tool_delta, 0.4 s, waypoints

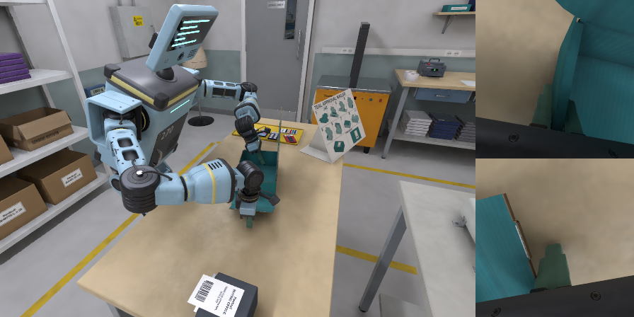R 27 631 614, 0 100 1, -17 1 -99, 0. L 111 624 1020, 43 90 -11, -16 -4 -99, 9. Base. Camera 650, -1 51 86, 100 2 0

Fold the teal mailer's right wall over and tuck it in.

R500491499499500501500 L499502503503502501491 B500500500
